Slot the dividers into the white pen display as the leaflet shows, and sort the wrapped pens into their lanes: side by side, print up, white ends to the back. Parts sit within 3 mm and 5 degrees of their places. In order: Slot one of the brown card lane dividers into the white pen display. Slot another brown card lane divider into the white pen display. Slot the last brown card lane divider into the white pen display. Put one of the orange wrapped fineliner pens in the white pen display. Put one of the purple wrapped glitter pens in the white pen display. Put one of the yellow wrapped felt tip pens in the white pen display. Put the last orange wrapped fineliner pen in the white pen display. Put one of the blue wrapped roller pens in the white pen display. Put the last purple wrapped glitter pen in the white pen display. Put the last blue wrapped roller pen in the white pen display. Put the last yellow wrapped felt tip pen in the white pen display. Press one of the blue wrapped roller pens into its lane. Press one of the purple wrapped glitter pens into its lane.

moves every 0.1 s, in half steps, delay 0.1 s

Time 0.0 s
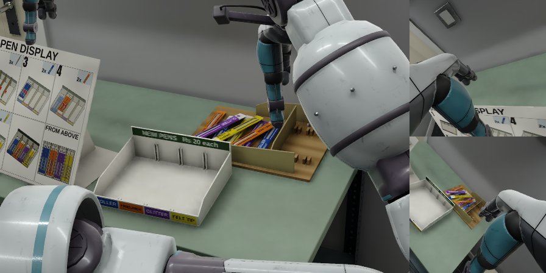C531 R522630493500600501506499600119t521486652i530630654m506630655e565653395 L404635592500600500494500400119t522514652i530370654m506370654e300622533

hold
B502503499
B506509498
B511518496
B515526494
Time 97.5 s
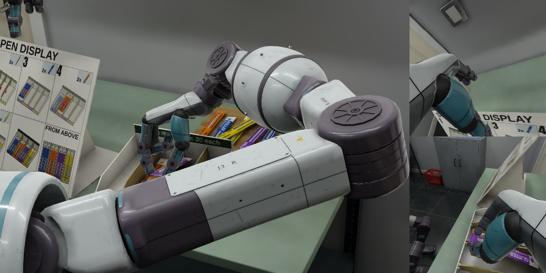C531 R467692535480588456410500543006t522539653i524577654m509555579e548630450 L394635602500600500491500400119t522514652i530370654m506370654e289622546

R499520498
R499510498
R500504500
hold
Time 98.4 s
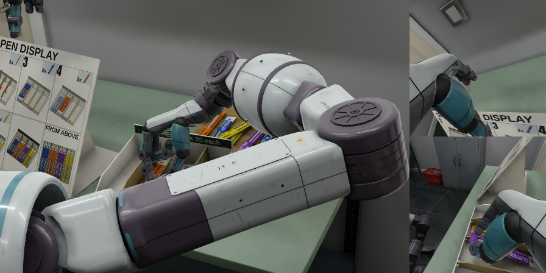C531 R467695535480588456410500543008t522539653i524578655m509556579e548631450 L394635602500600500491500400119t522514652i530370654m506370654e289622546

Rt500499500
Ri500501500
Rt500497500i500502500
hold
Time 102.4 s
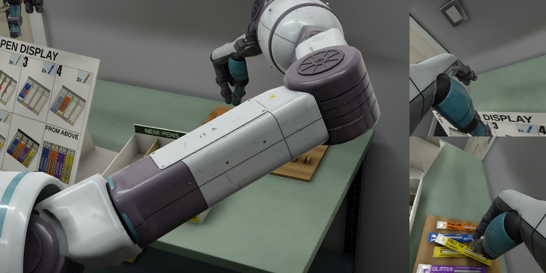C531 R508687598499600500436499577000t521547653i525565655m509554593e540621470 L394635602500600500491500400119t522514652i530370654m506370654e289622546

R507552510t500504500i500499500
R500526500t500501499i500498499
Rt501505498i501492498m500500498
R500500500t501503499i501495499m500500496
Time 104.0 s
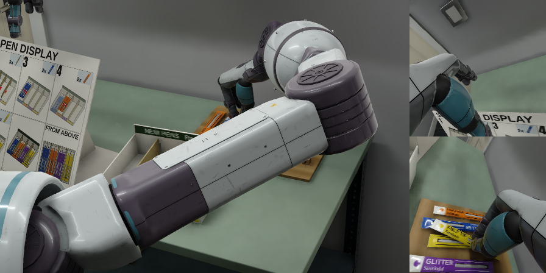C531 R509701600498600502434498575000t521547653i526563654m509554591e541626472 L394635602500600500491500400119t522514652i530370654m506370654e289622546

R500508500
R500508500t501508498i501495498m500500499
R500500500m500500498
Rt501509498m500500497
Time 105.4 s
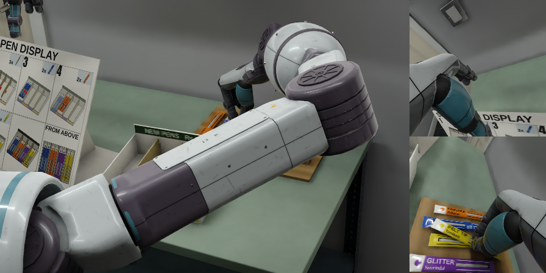C531 R509701600498600502434497575000t521548653i525564655m509554586e541626472 L394635602500600500491500400119t522514652i530370654m506370654e289622546

R510504518500514500500
R513504525500520500500
R515504529500522500500
R515504533500522500500
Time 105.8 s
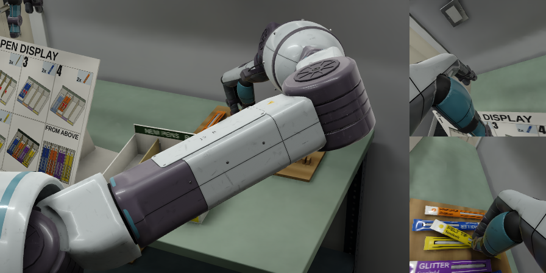C531 R511701604498600502444497583000t521548653i525564655m509554586e539624474 L394635602500600500491500400119t522514652i530370654m506370654e289622546

R517504532502522499500
R515504529502520499500
R513502523502518499500
R507502514
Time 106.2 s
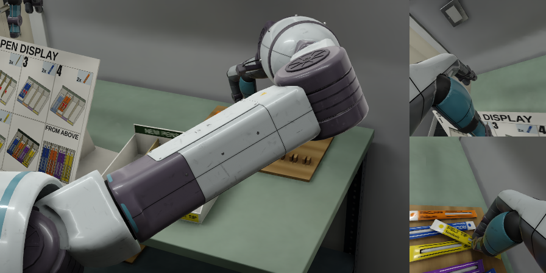C531 R514701610498600502456497590000t521548653i525564655m509554586e537622477 L394635602500600500491500400119t522514652i530370654m506370654e289622546

hold
R500504500500502500500t501508498i501494498
hold
Ri501493498
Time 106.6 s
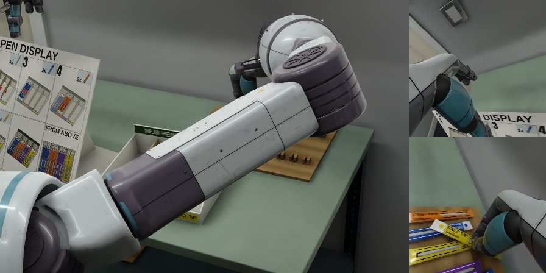C531 R514701610499600502458497591000t520549653i525564655m509554586e537621478 L394635602500600500491500400119t522514652i530370654m506370654e289622546

hold
R500500500i501493498
R501498502t502505498i501496498
R502498503t502501499i500501500m500500501
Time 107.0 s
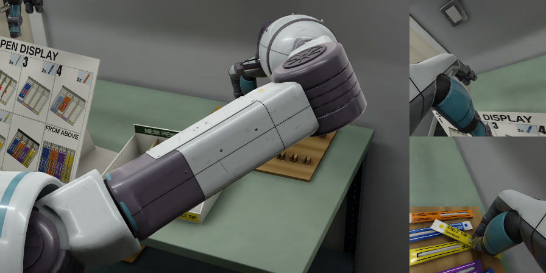C531 R514701611499600502458497591000t520549654i525564655m509554586e537621478 L394635602500600500491500400119t522514652i530370654m506370654e289623546

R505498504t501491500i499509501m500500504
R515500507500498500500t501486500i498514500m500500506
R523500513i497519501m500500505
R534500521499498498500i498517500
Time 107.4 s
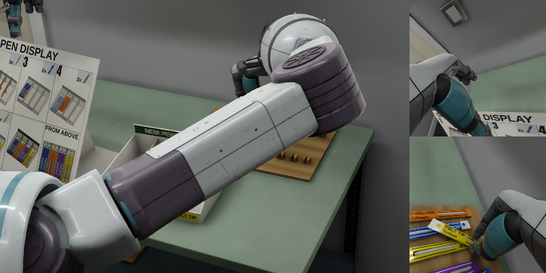C531 R517701612499600502457497590007t521536654i524574655m509554592e536622479 L394635602500600500491500400119t522514652i530370654m506370654e289622546

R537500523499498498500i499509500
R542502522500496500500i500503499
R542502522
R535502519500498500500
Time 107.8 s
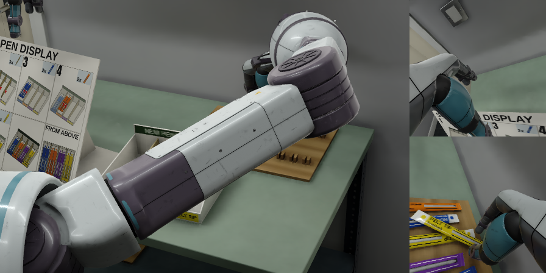C531 R525701617499600502455498589014t522533654i523582655m509554592e535626484 L394635602500600500491500400119t522514652i530370654m506370654e289622546

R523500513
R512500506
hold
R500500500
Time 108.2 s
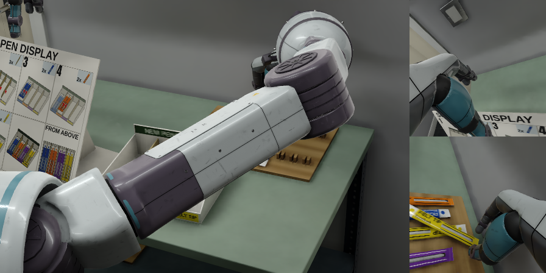C531 R528701619499600502455498589015t522533654i523583655m509554592e534627486 L394635602500600500491500400119t522514652i530370654m506370654e289622546

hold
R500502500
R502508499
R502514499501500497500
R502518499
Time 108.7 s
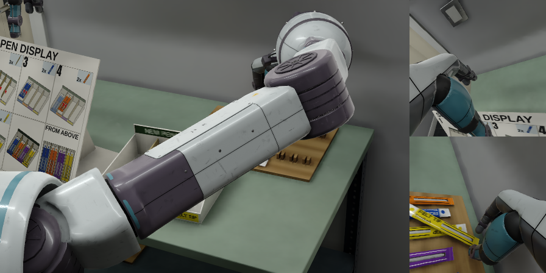C531 R528702618499600502455498589015t522533654i523583655m509554592e534628486 L394635602500600500491500400119t522514652i530370654m506370654e289622546

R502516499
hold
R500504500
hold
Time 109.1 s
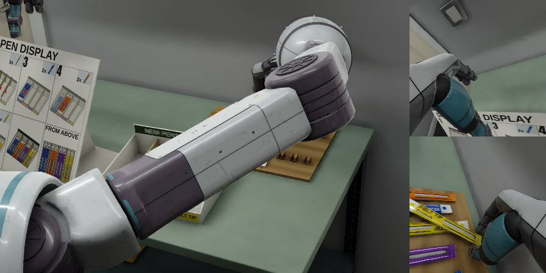C531 R529705618500600502455498589015t522533654i523583655m509554592e535629486 L394635602500600500491500400119t522514652i530370654m506370654e289622546

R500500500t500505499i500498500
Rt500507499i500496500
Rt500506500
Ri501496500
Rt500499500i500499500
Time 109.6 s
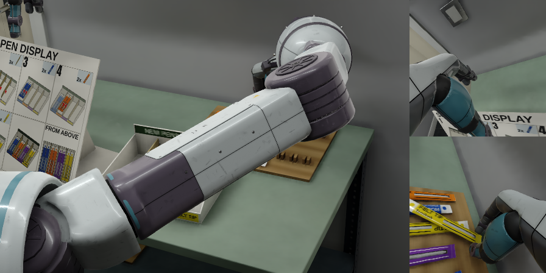C531 R529705618500600502455498589008t522539653i523580655m509554592e535629486 L394635602500600500491500400119t522514652i530370654m506370654e289622546

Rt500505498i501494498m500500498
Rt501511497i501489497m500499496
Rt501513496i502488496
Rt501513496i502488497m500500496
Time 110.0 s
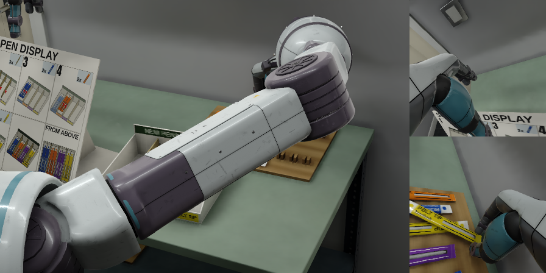C531 R529705618500600502455498589006t522539653i523578654m509554590e535629486 L394635602500600500491500400119t522514652i530370654m506370654e289622546

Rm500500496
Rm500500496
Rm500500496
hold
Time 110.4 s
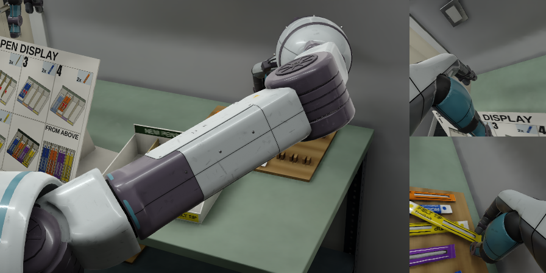C531 R529705618500600502455498589005t522540652i524578655m509554585e535629486 L394635602500600500491500400119t522514652i530370654m506370654e289622546

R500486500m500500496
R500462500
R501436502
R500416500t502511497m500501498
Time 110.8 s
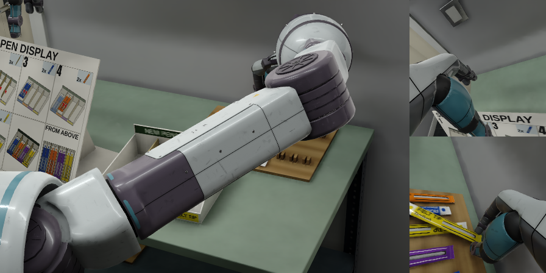C531 R529700618500600502455498589005t521540652i524578655m509554581e534626485 L394635602500600500491499400119t522514652i530370654m506370654e289622546

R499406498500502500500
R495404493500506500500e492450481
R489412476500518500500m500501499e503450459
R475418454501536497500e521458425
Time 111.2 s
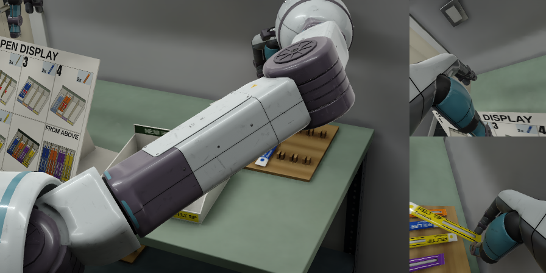C531 R528681617500600503457498590006t522540652i524578655m509555579e534617481 L394635602500600499491499400119t522514652i530370654m506370654e289623546

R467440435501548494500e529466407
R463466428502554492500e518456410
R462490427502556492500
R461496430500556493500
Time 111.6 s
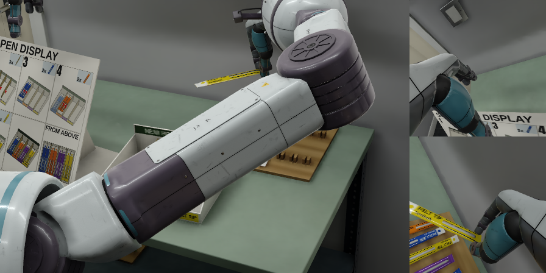C531 R522671604505600503490498599006t522540652i524578655m509555579e538609463 L394634602500600500491500400119t522514652i530370654m506370654e289623546

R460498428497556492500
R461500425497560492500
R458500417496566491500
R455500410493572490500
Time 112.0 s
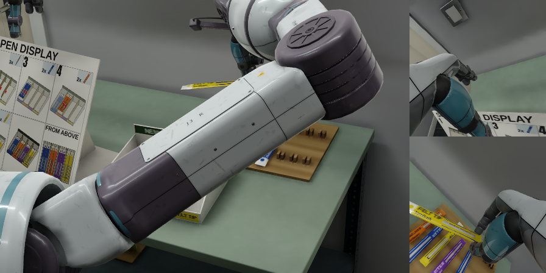C531 R515671589510600500531497595006t522540652i524578655m509555579e534596454 L394635602500600499491499400119t522514652i530370654m506370654e289623546

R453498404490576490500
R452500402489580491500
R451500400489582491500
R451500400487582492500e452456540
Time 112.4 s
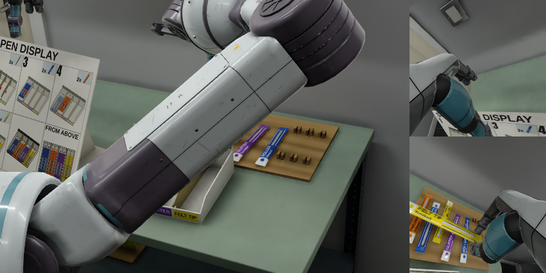C531 R507671571512599491570497571006t522540652i524578655m509555579e527585455 L394635602500600499491499400119t522514652i530370654m506370654e289623546

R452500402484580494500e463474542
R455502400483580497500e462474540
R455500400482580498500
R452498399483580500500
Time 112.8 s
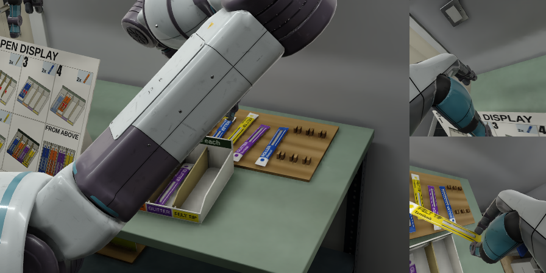C531 R496671548506597478599498516006t522540652i524578655m509555579e517576461 L394635602500600499491499400119t522514652i530370654m506370654e289622546

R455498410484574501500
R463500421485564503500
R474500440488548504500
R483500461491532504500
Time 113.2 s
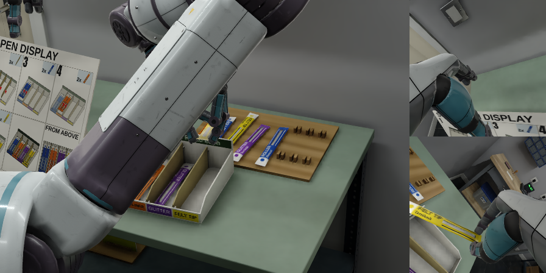C531 R488671529493596472595498469006t522540652i524578655m509555579e513572461 L394635602500600500491499400119t522514652i530370654m506370654e289622546

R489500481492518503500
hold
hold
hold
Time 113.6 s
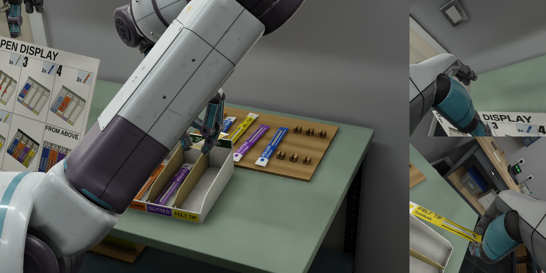C531 R486671526489595470591498459006t522540652i524578655m509555579e512572462 L394635602500600500491500400119t522514652i530370654m506370654e289622546

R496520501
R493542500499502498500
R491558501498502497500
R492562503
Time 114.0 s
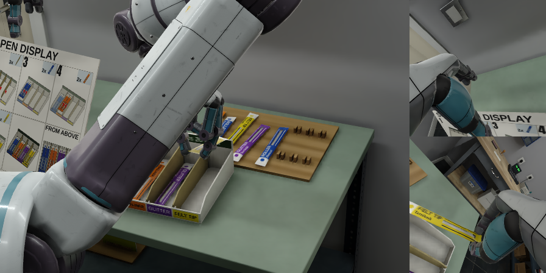C531 R485676526489594469591497458006t522540652i524578655m509555579e511573467 L394634602500600500491500400119t522514652i530370654m506370654e289622546

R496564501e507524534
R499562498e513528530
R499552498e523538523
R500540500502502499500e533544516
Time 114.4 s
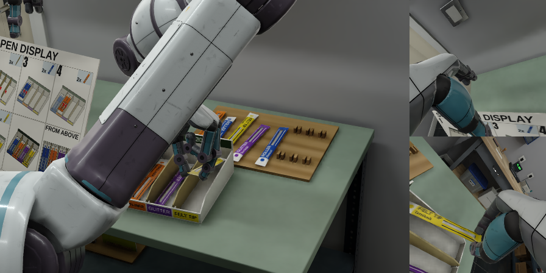C531 R484689526490594468591496458006t522540652i524578655m509555579e513578473 L394635602500600500491500400119t522514652i530370654m506370654e289622546

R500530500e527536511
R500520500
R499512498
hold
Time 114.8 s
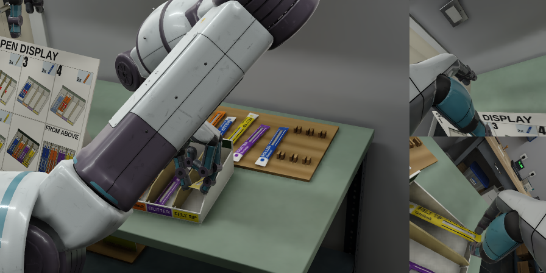C531 R484695526490594469590495457006t522540652i524578655m509555579e516583475 L394635602500600500491500400119t522514652i530370654m506370654e289623546

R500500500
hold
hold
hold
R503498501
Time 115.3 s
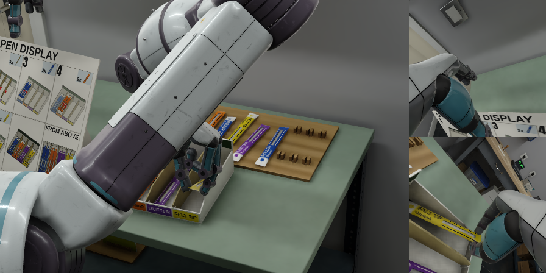C531 R484695526490594469590495457006t522540652i524578655m509555579e516583475 L394635602500600500491500400119t522514652i530370654m506370654e289623546

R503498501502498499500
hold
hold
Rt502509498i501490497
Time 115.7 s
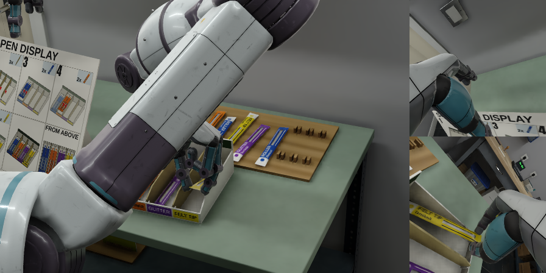C531 R485695526491595469591495458006t522540652i524578655m509555579e516583475 L394635602500600500491500400119t522514652i530370654m506370654e289623546

Rt500503499i500497499
Rt500499500i500501500
hold
Rt500499500i500501500
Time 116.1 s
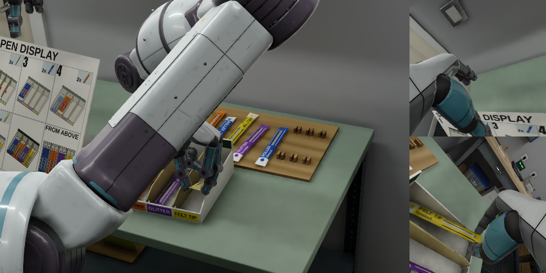C531 R485695526491595469591495458009t522538653i524580655m509555579e516583475 L394635602500600500491500400119t522514652i530370654m506370654e289623546

hold
Rt500498500i500502500
hold
hold
Rt500498500m500499506
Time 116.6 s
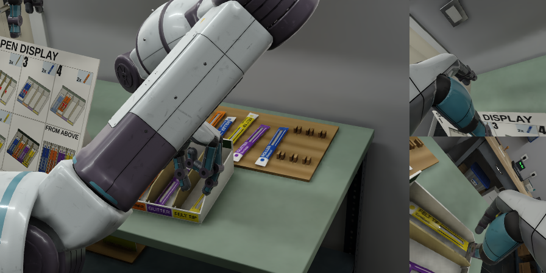C531 R485695526491595469591495458012t522537653i523582655m509555579e516583475 L394635602500600500491500400119t522514652i530370654m506370654e289623546

Rt500497500m500500507
Rm500500507
Rm500500508
Ri499501500
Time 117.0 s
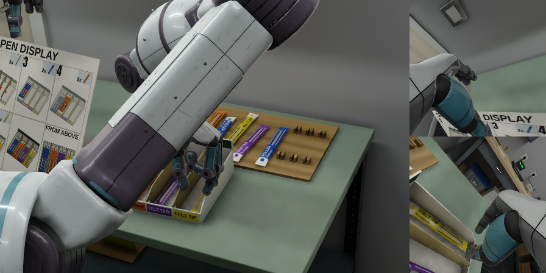C531 R485695526491595469591495458014t522534653i524582655m509555587e516583475 L394635602500600500491500400119t522514652i530370654m506370654e289623546

Rm500499505
R500496500t500500501i500499500m500500503
R501476502t500503501i501495500
R500452507504500499500
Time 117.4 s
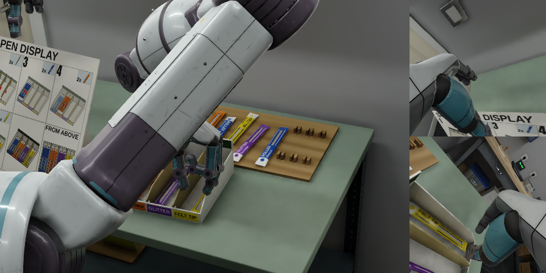C531 R485693526491595469591495458013t522534653i523581655m509554593e516582474 L394635602500600500491499400119t522514652i530370654m506370654e289623546

R496436529522502492500t500505500i500495500
R493436553537502484500t500506500i500496500
R494456579549502479500i500496500e478474496
R497484594550502478500t500505500i501495500e498508518
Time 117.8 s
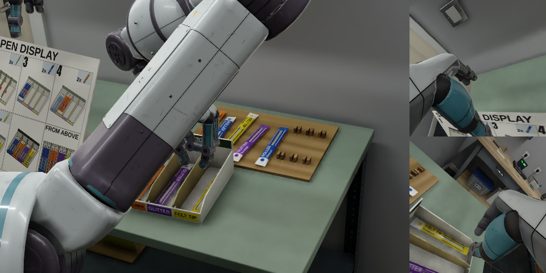C531 R484681537499600491590497456004t522541654i524576655m509554593e513576469 L394634602500600500491500400119t522514652i530370654m506370654e289622546

R505502606544502482500t500505500i501495500e500522539
R513506610533500487500t500505500i501495500e502532549
R515504611525500490500t499505500i500495500e500534553
R516504608520500491500t499505500i500495500e507548556
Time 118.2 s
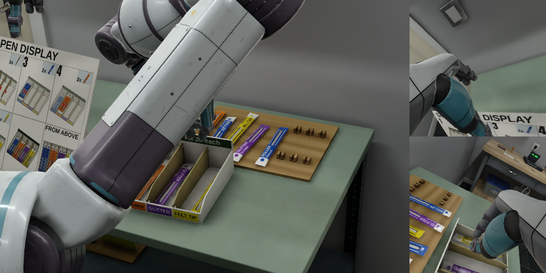C531 R486681559509598515589499455000t522546654i525570655m509554593e513581479 L394635602500600500491500400119t522514652i530370654m506370654e289622546

R517502610520500491500t500505500i501495500e504548555
R520504610520500491500t500503499i500497499e496540554
R520504610522500492500t501508497i501492497m500500498e496544554
R519504608519498492500t501509497m500499496e496546554
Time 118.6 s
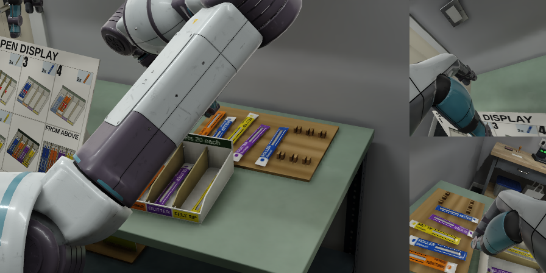C531 R490681582515595528589500454000t521550653i525566655m509554593e512590491 L394635602500600500491500400119t522514652i530370654m506370654e289623546

R519504608519498492500t501505499i501496499e499556554
R519508608520498491500m500500496e500564556
R518524604519500492500m500500496e500572556
R519540594517500493500t500504499e500578553
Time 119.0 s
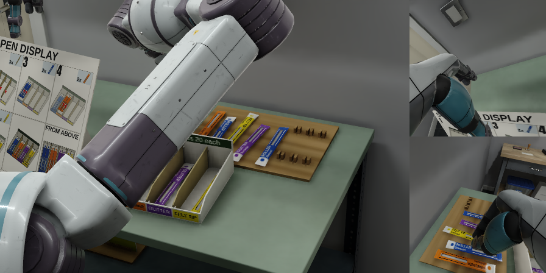C531 R493682605519590538589500454000t521550653i525566655m509554587e511602502 L394634602500600500491500400119t522514652i530370654m506370654e289622546

R513566569514500495500i500496499m500500498e502576545
R508580543511498495500i500497499e509580535
R504572519508498497500t500503498e512564521
R502554506e510542510
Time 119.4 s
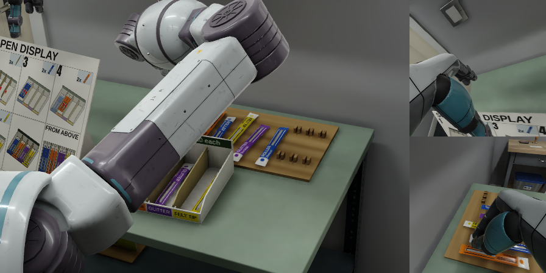C531 R495696615522587544589501455000t521550653i525567655m509554585e511617510 L394635602500600500491500400119t522514652i530370654m506370654e289623546

R500528500i501497499e505518504
Rt501503499
hold
R502502499
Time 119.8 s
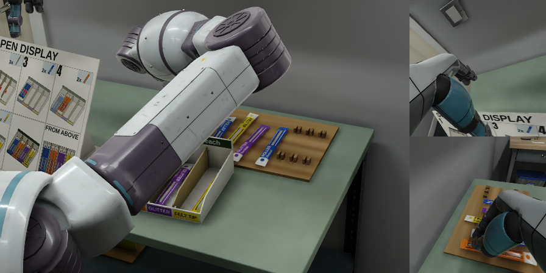C531 R495699615521587545589501455000t521549653i525566655m509554585e512619511 L394635602500600500491500400119t522514652i530370654m506370654e289622546

hold
hold
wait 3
R502502499
R501506497
